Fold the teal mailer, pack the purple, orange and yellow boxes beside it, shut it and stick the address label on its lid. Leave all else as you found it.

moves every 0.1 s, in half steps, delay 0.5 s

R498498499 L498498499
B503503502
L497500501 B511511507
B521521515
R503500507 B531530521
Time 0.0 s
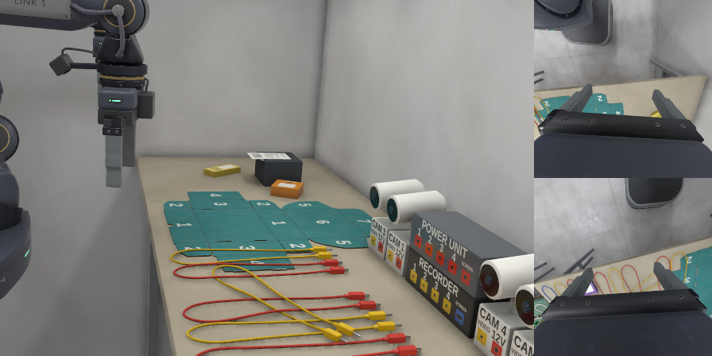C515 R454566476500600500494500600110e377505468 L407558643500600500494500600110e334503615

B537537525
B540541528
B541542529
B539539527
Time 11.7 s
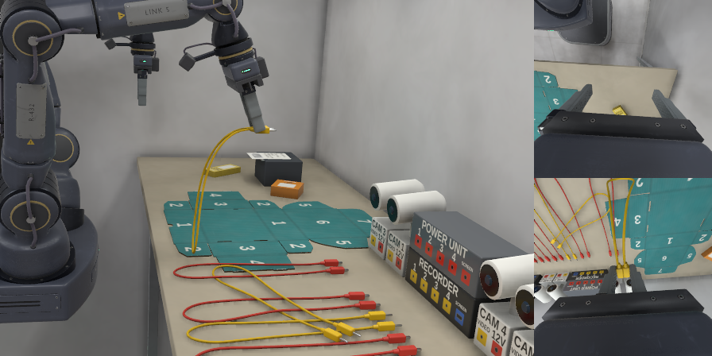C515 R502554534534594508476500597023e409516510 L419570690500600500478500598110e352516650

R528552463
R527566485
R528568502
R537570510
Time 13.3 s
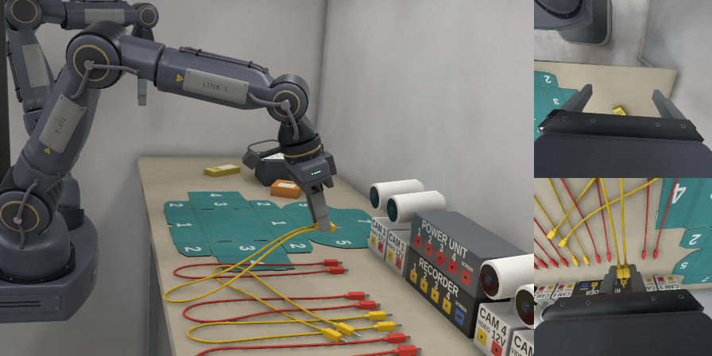C515 R536597512533594508476500597023e442528514 L419570690500600500478500598110e352516650

R515540506
R507522500
hold
hold
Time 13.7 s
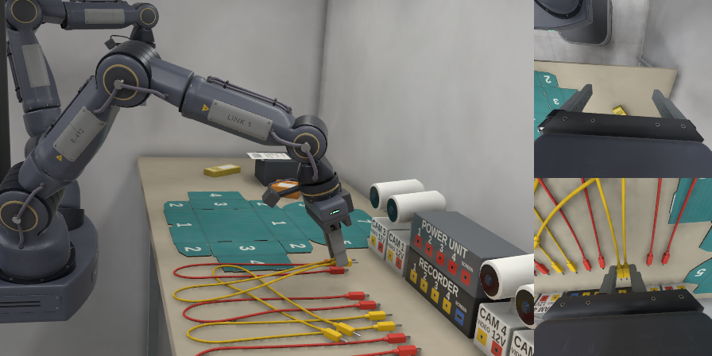C515 R544613515533594508476500597023e451535515 L419570690500600500478500598110e352516650

hold
R499498502
hold
hold
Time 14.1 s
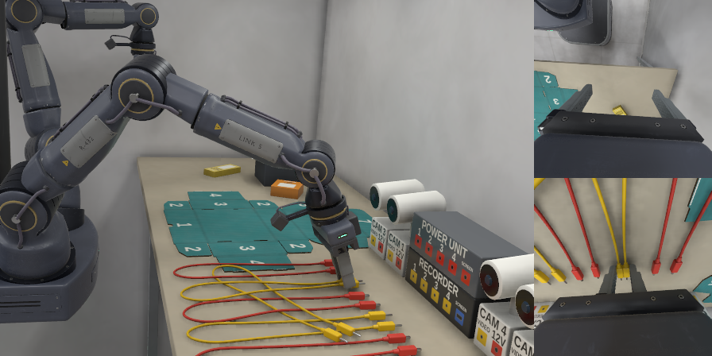C515 R548620516533594508476500597023e455538515 L419570690500600500478500598110e352516650

R499496502
hold
hold
hold
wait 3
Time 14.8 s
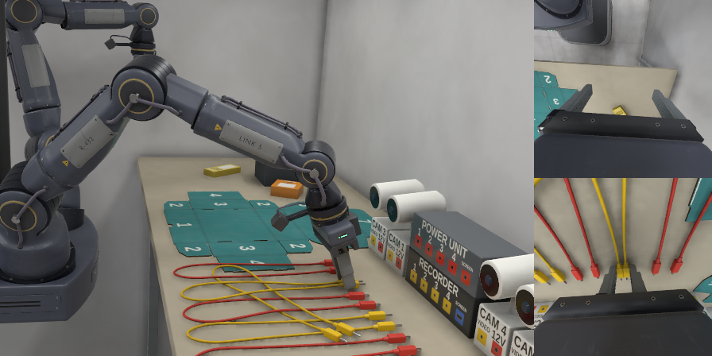C515 R548620516533594508476500597023e455538515 L419570690500600500478500598110e352516650

hold
R497498501500500500522
hold
R498498499
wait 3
R497488501
R497466501
R498438499
R498412499
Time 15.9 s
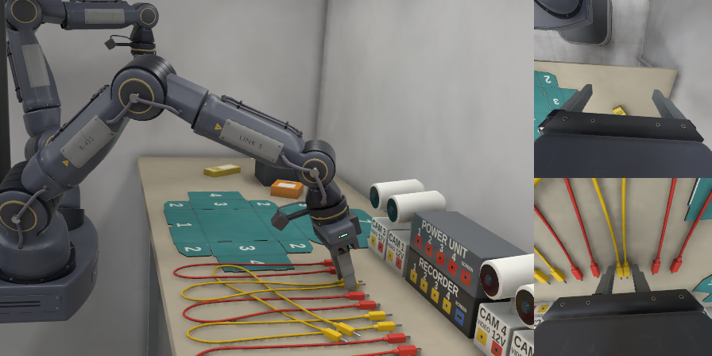C515 R548620516533594508476500597045e455538515 L419570690500600500478500598110e352516650

R499420502
R499456502
hold
R498500499
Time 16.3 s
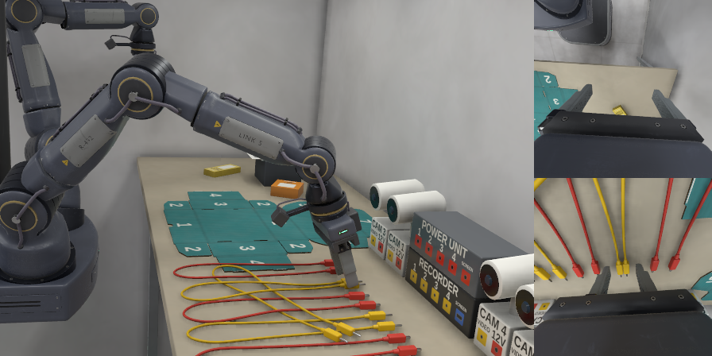C515 R548615516533594508476500597045e453536516 L419570690500600500478500598110e352516650

hold
R495500518501500498507 L520506492499500497494
R487502554 L566520475500500493500
R482504584501498496515 L602532463501500491487
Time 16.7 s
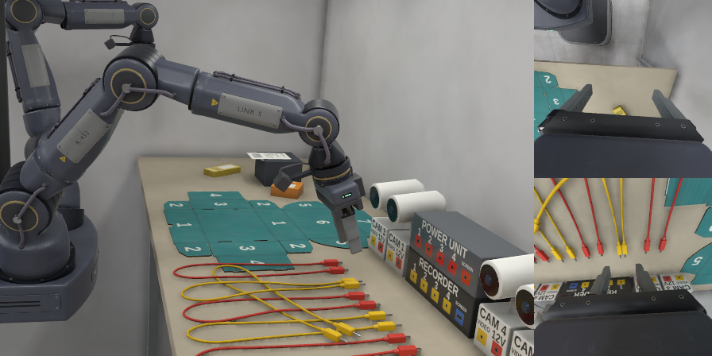C515 R548602516533594508476500597045e451534516 L419570690500600500478500598110e352516650

R480506593 L613534458501500488500
R479504592501500496522 L614532457502500487489
R479504595501500496500 L616532453500500486500
R480506593502500497507 L615534455499498487494
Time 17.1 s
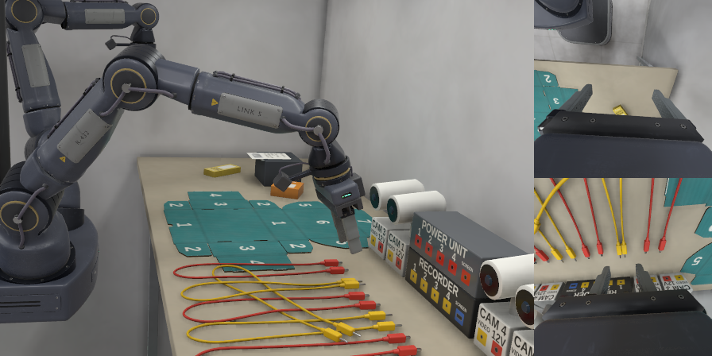C515 R547602519534594508476500597045e450533518 L423571689501600500478500597110e354516653

R480506593502500497500 L615534455501498488500
R479506592501500496508 L615532455502500487493
R478504594501498496500 L618532454500500486500
R480504590502498497507 L614532457500500486494
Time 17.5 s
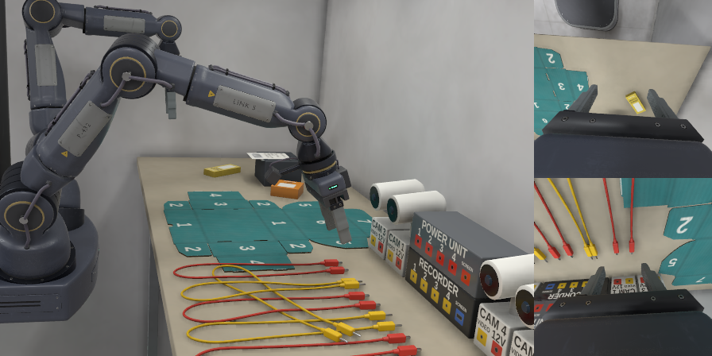C515 R543604539537593509475500597067e447528525 L447579679509600501478501597091e368516662

R479504595503500495500 L617532456502500487500
R480506593501500496507 L617532456502500487493
R481506589501498496500 L614532457500500486500
R484516581502498497504 L614532457500500486494
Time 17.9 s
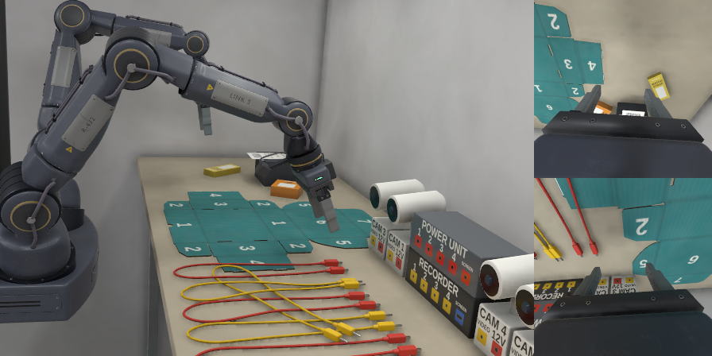C515 R540606560539591509475501597082e445527533 L473587669517599501477503597078e387520669

R493532560502500497500 L613532458502498487500
R501544542 L617534456502498487494
R506548519 L613532458501500488500
R505542503 L600536464501500488497
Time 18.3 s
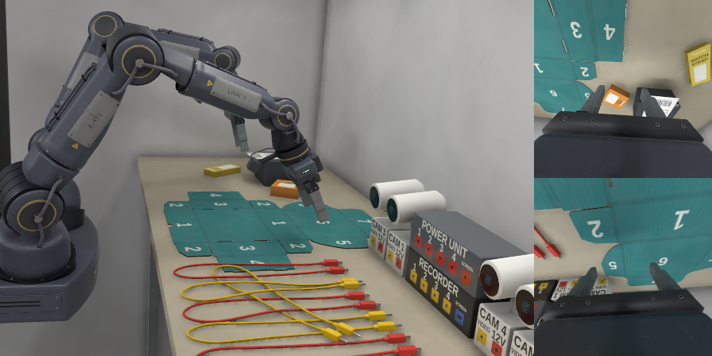C515 R536607581542590511475501597096e445527544 L498594659526597501478505597065e409527670

R502532497 L578548474501500491500
R501520496 L558556482502500494500
R499518494 L541560489e543550490
R499522494 L525550495
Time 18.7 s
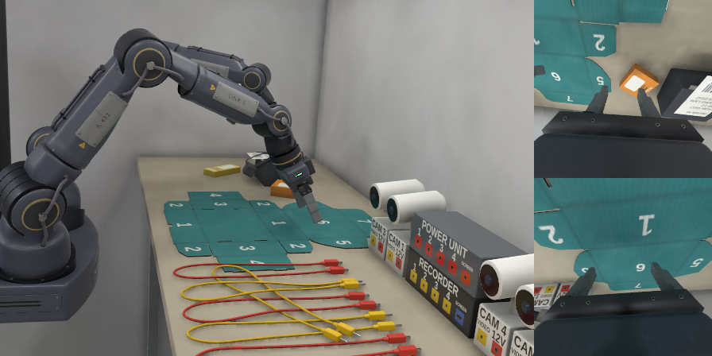C515 R535615593544589512475500597100e448530551 L523602649534594501477507597053e429538663

L512526501
hold
R499522494
hold
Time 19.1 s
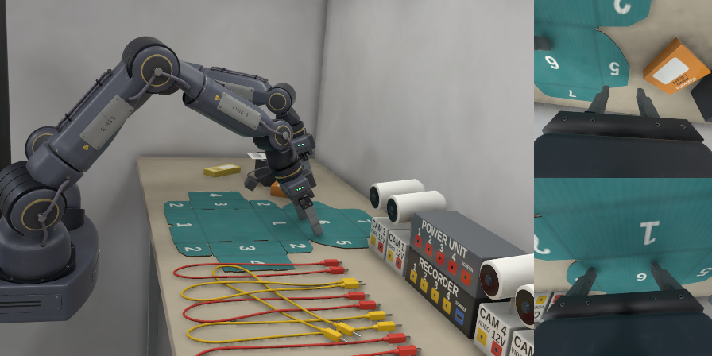C515 R536620593545589512475500597100e449531552 L539613644538592502478507597050e441549658

hold
hold
L499496497
hold
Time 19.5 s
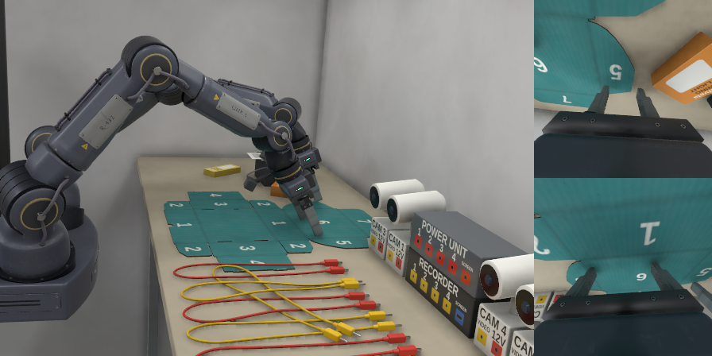C515 R536620593545588512475500597100e449531552 L541618644539592502478507597050e443551658

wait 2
R499528494 L504510498
R499532494 L507518493500498500500
L509516487
L507506483
L505500482
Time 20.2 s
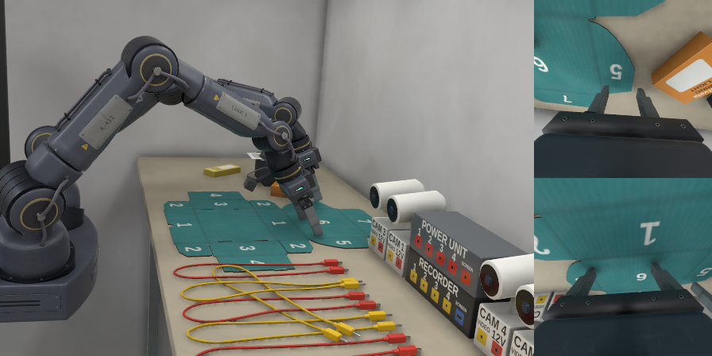C515 R536620593545588512475500597100e449531552 L541618643539592502478507597050e443551658

L505500479
R499532494 L505498479
L504496481
L501494481
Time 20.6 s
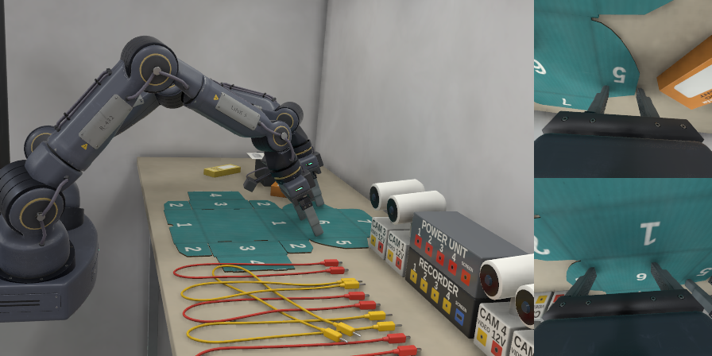C515 R536620593545588512475500597100e449531552 L543620641539592502477507597050e445553656

L501492481
L501488481
L502486479
L502484479
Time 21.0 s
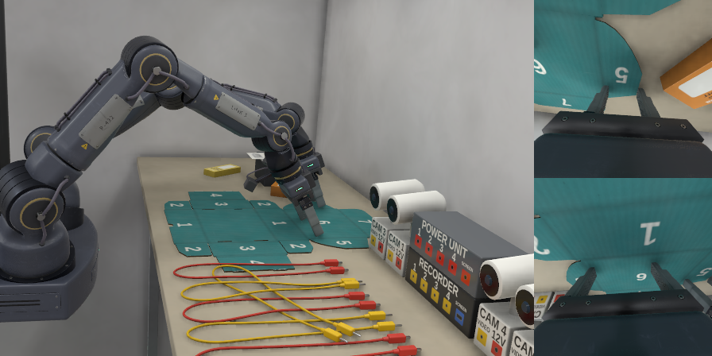C515 R536620593546588512475500597100e449531552 L543620641539592504476506597051e445554654

L503484478
L501482477
L502482475
L504482473
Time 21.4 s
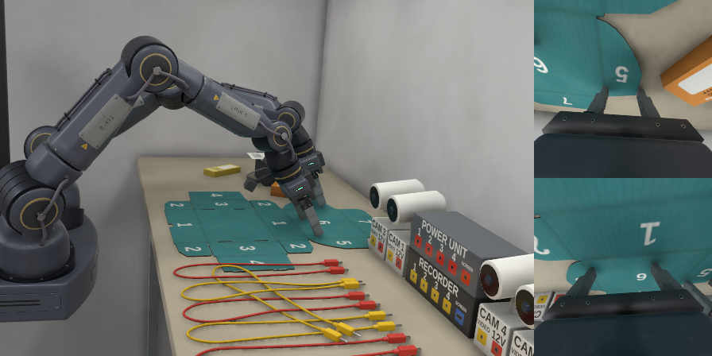C515 R536620593546588512475500597100e449531552 L543619641538592504476505597051e445553654

L503482471
L503482471
L501488477493502500496
L492508509483504500500
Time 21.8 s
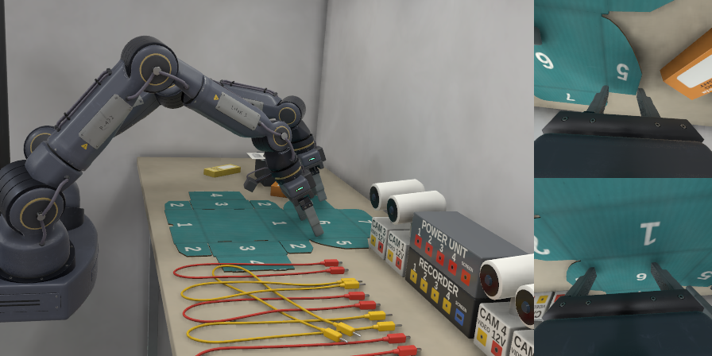C515 R536620593546588512475500597100e449531552 L544615640539592504476505597051e445553653

L482530544474504502500
L486538539474502502495
L496530509477502501496
L502518487482502502500
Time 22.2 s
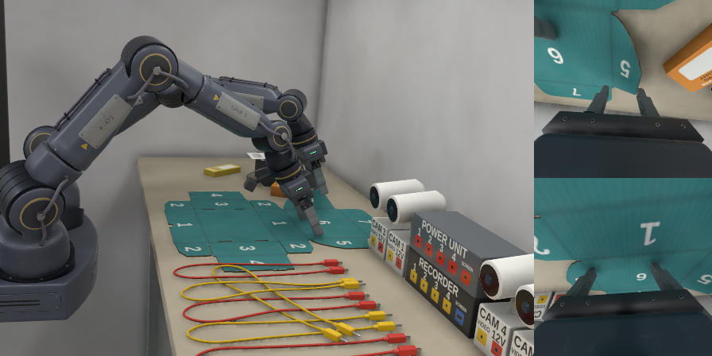C515 R536620593546588512475500597100e449531552 L544611638539592504477506597051e445552651

L505502482484500502496
L504492483479502503500
L503484492470504501495
L504480491463504501500
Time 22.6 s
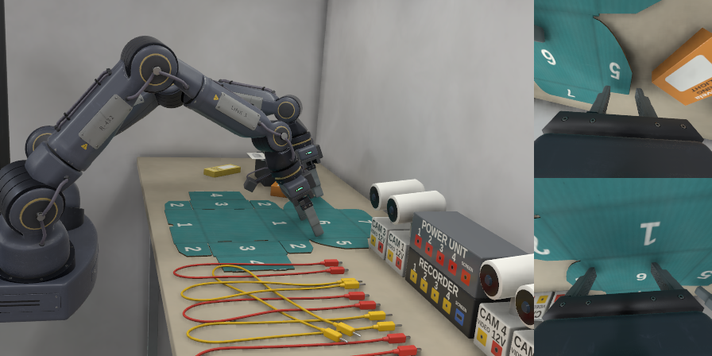C515 R536620593546588512475500597100e449531552 L542618643537592486479523595043e443555663

L503482488462504503495
L504490481461504505500
L501498477462504503470
L501502481476502500500
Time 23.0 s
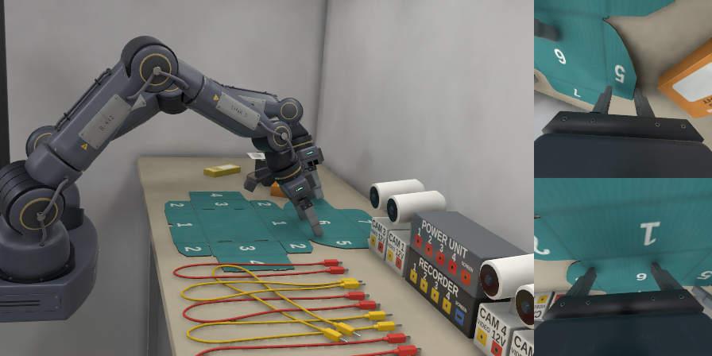C515 R536620593546588512475500597100e449531552 L542617642536589471479538590035e444560666

hold
hold
hold
hold
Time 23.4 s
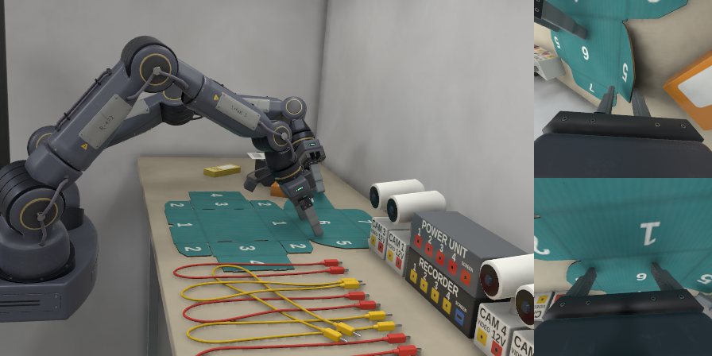C515 R536620593546588512475500597100e449531552 L543615638532578446480562576016e446568670

R482510498499498502500
R462488499500500500503 L501502496505500503500
R433482503499500497503 L500498493523498509500
R415478505501502491500 L499496487543498512500
R406484506502504489500 L500496486553498514500
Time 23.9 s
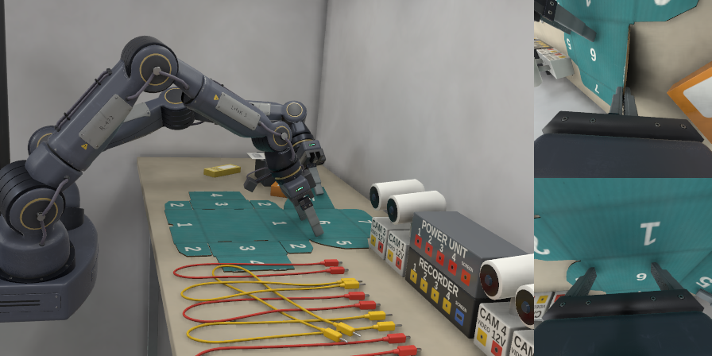C515 R536620593546588512475500597100e449531552 L543615638532575442481565574002e446570671

R406488506501504491505 L499496487550500515500
R412492505501504491500 L492500497532500510500
R413492506503504492503 L483502508
R418494507503504492500 L468504522503504502500
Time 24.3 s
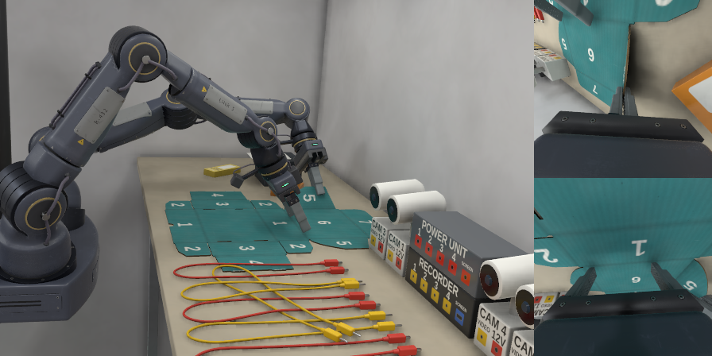C515 R524617594549587511476500597100e439524552 L544614636528584454479552583002e448567663

R422500508501504491500 L458504527502506501500
R425504507501504491500 L450504531501508503500e463468557
R423504506501504491503 L446504533501510503500
R423504506501502491500 L447504532502508504500
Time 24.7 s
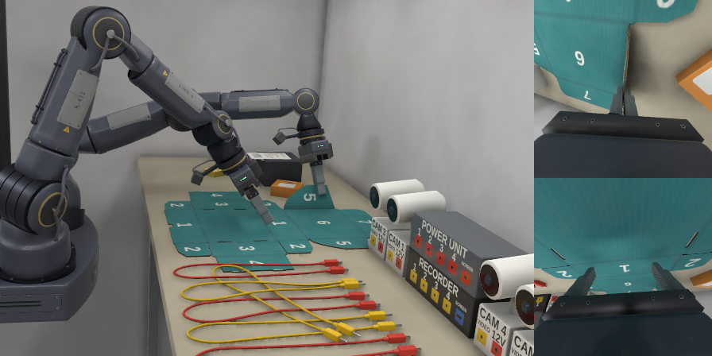C515 R504615595555583512479500598106e421517556 L543613635523594475476530592002e451565652

R429504505500502493500 L453504526503508502500
R457502502501502496500e464502502 L471504514
Re505496486 L488504507
Re523492480
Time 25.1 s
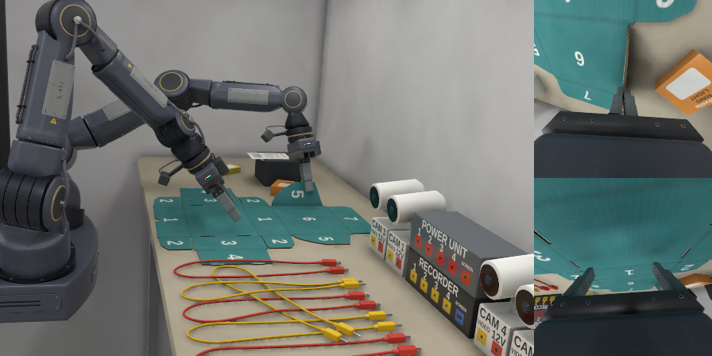C515 R488615597561579511482500598109e402515562 L534613641522594474481531593002e443556665

Re529492476
Re529492476
R480500501501502498500 L493504503
R449502504502502494500e457502502 L487504508502502504500
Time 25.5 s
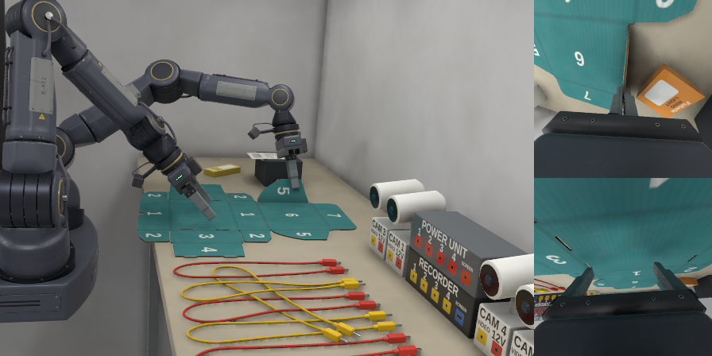C515 R478616598564576510483500599109e393516564 L528613645521594473484530594002e437552670

R447510503e449508518 L484504509
R474522499e466514540
R496530499500502500500e481520550
R498528499e485522548
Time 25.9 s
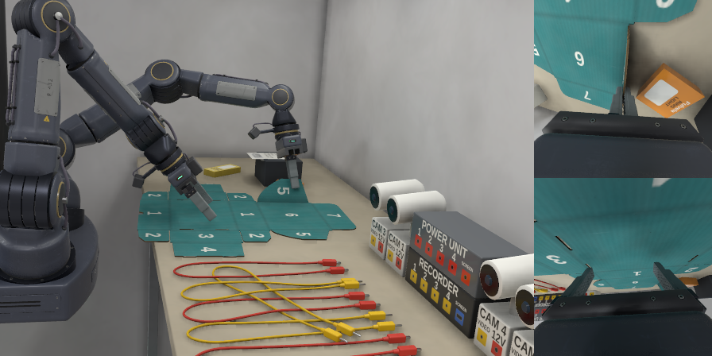C515 R477616598564576510484500599109e396515560 L528613645521594473484530594002e437552670

R499526497e489518538
Re497514529
R499526497
hold
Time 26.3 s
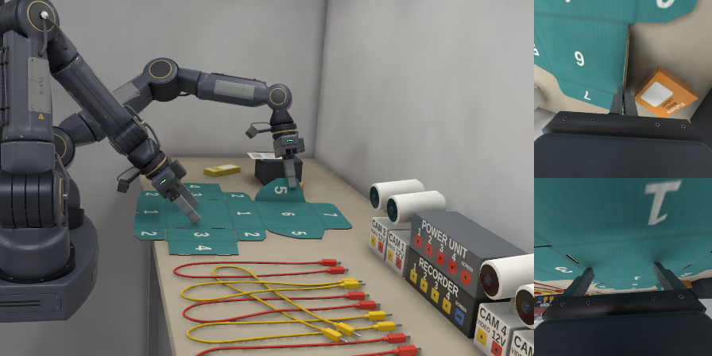C515 R470619599566574510485500599109e387517566 L526613646521594473485530594002e436551671

hold
hold
Le502490482
Le500480471
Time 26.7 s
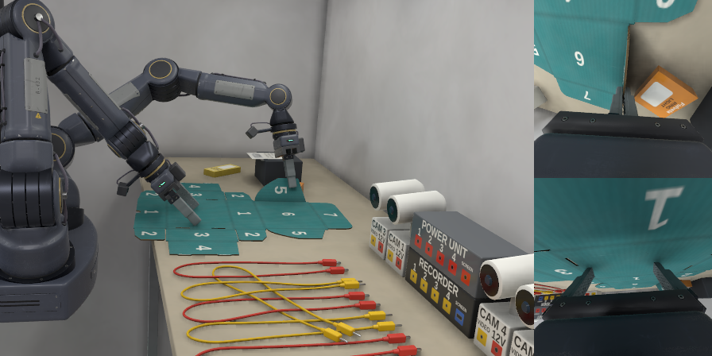C515 R470619599568573511485500599109e385518568 L526613646521594473485530594002e437551671

Le503480468
Re515506517 Le503484468
Le503486468
Le504486466
hold
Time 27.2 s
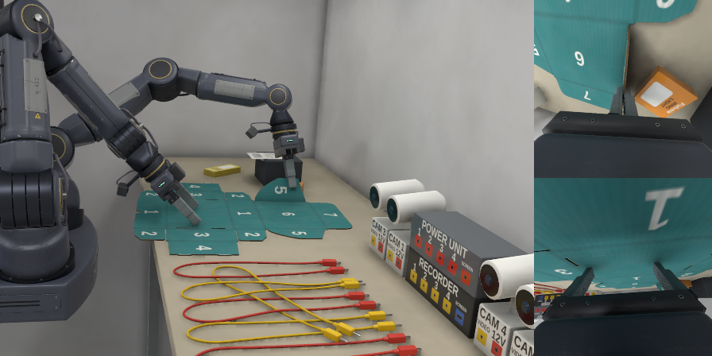C515 R470619599568573511485500599109e384519569 L526613646521594473485530594002e436549668

hold
L497502501502502501500
R499524497 L496492499497500493500
L492478497494500484500
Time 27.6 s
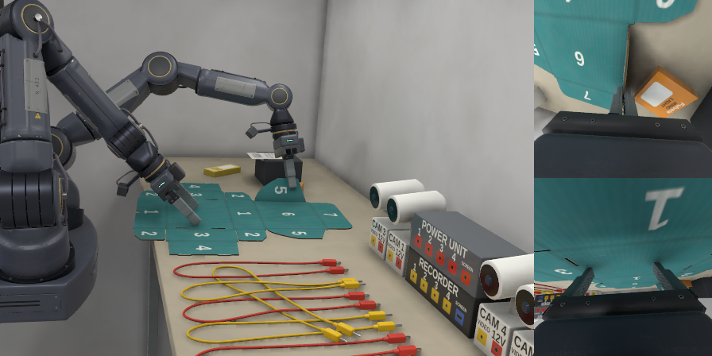C515 R470619599568573511485500599109e384518568 L526613646521594473485530594002e437546662

R499522497 L487462498489502473500
L481450499483504464500
L473444501474508456500
L466438501467514449500
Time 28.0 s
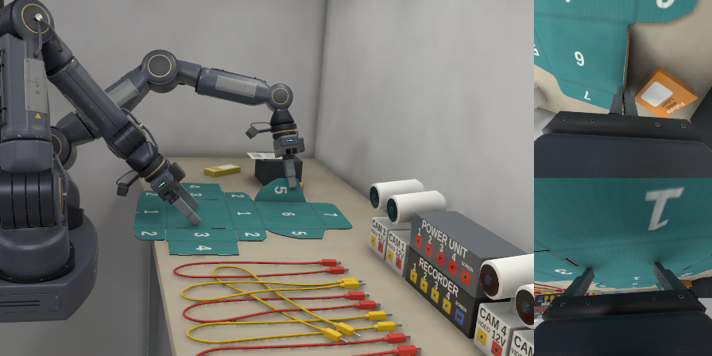C515 R470619599568573511485500599109e385518568 L526613646522594473485530594002e435544662

L458440501464520446500
L452442499464526446500
L447446496465532445500e431558594
L443450495468536444500e445576588
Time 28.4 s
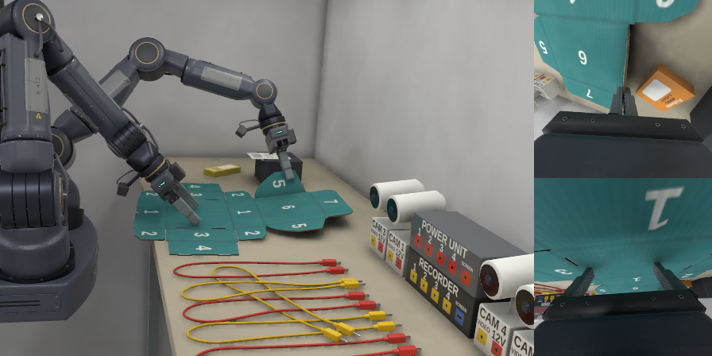C515 R470619599568573511485500599109e385518568 L523605647543582463496543590002e420536673

L438454492477536445500e454582578
L436460488483534447500e463580565
L434466487487536448500
L432472486489538449500
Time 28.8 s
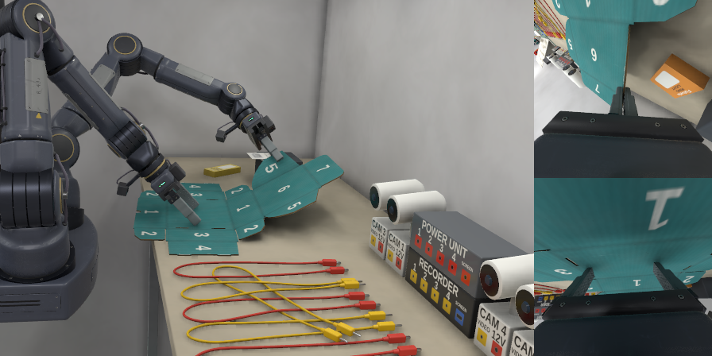C515 R470619599567573511484500599109e385518567 L515593648563546438530559575002e403543694

L435480485494536455500
L440486486497534462500
L441492484499532466500
L442496482501530467500
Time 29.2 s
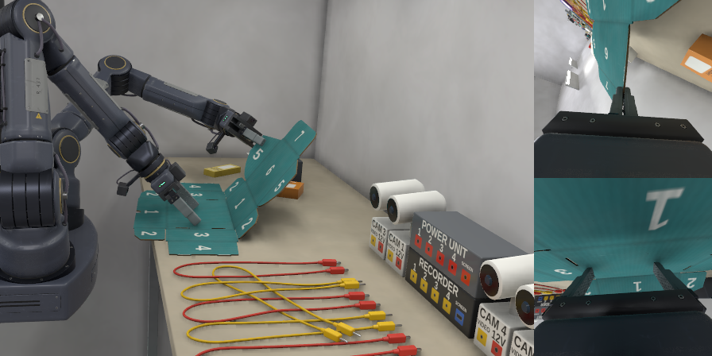C515 R470619599568573511484500599109e385518568 L503583648558508419569548554002e394560708

L442502482503528468500
L442506482505528467500
L443512481507528468500
L445516482509528470500
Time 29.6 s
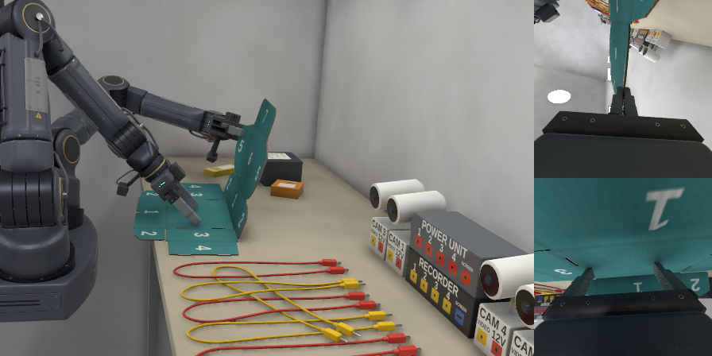C515 R470619599568573511485500599109e385518568 L490579647536488407592521533002e393572713

L446522480510528471500
L447526481512528472500
L456528482512524475500
L465526484512522479500
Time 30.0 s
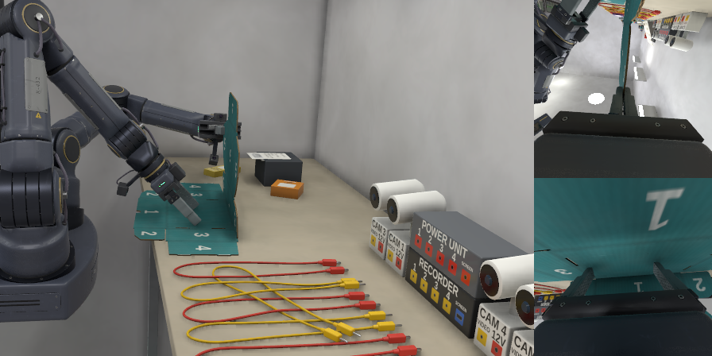C515 R470619599568573511485500599109e385518568 L478578645515484402599494516002e393577715

L481520485511522491500
L502508489508520503500
L529494496499506523500
L552484502490488539500
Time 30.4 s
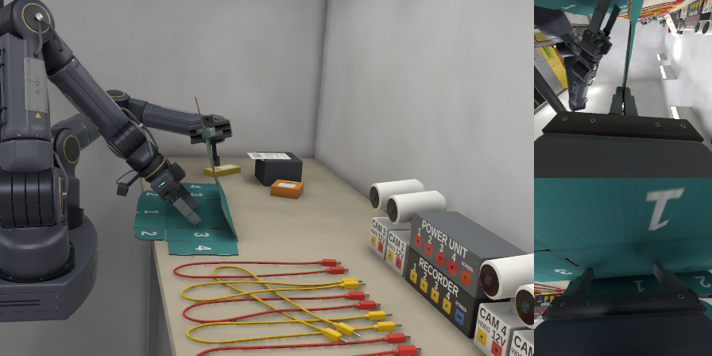C515 R470619599568573511485500599109e385518568 L466582643494490401595469497002e394580715

L565482503486476549500
L574486505487470551500
L576492506491470552500
L577500504493472553500
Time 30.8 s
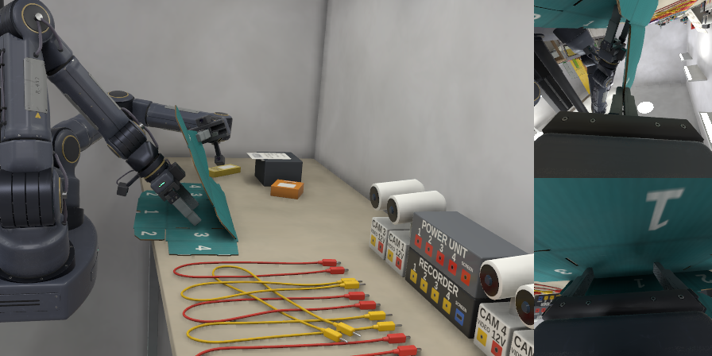C515 R470619599568573511485500599109e385518568 L464583643481497402592464483002e400579713

L577508504496474553500
L571514502499478548500
L562518501500482543500
L553520500500486539518
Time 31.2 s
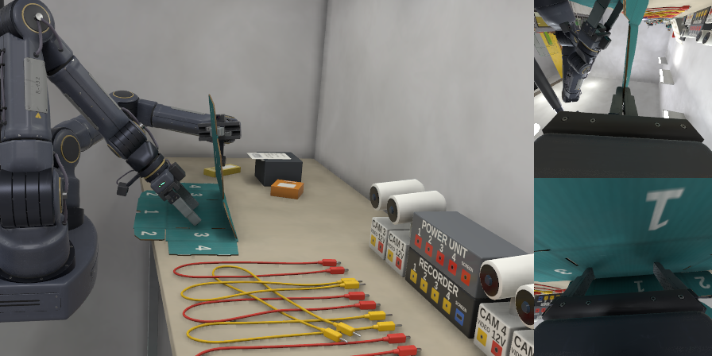C515 R470619599568573511485500599109e385518568 L478579645502484401600497502002e401578713

L532516495500492524500
hold
hold
L502502494
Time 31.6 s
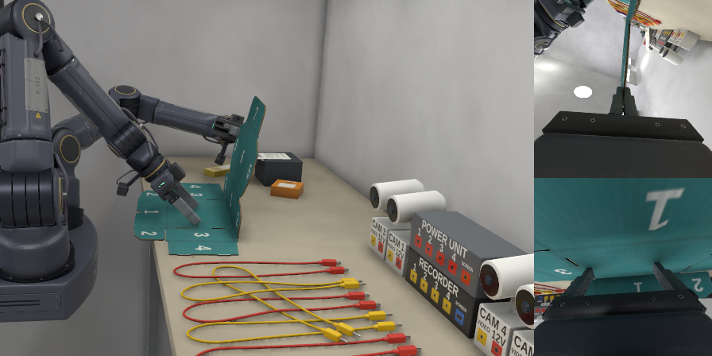C515 R470619599568573511485500599109e385518568 L494580648525486404593532520002e403573711

hold
hold
hold
hold
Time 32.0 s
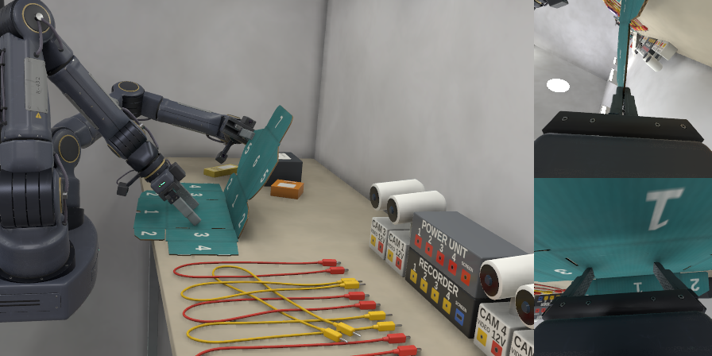C515 R470619599568573511485500599109e385518568 L499582648531490406586545524013e405572710

hold
hold
L501502498
hold
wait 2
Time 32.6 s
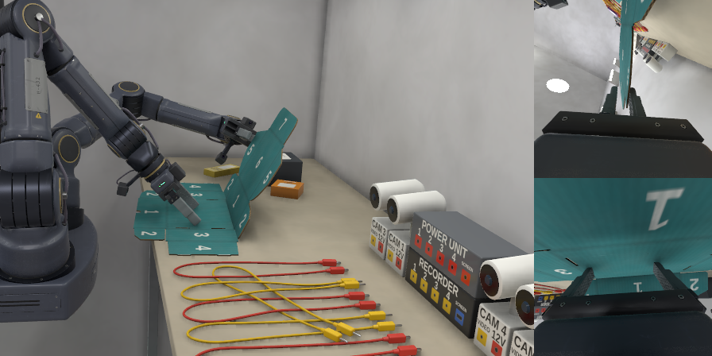C515 R470619599568573511485500599109e385518568 L499582648532490406586545524020e405572710

R499526497497500515500 L494504537505498506500
R501526498495500525500 L488510571510492514496
R501526498495500528500 L491526566521484529500
R501526498495500528500 L496540541531478543492
R501528498495500528500 L495542525535476548500
R501528498495500528500 L491544520537476549489
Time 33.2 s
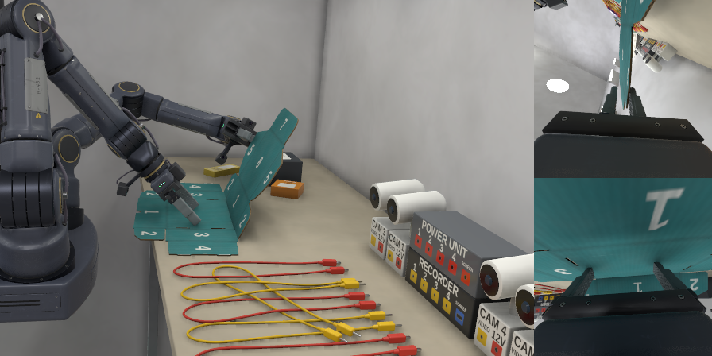C515 R470619599567573511485500599109e389516565 L499582648531491406586545524020e404571710

R501528498495500528500 L488548518537476549500
R501528498495500528500 L488550514538474550500
R501528498495500528500 L488552507537474552500
R501528498495500525500 L487554501537476549493
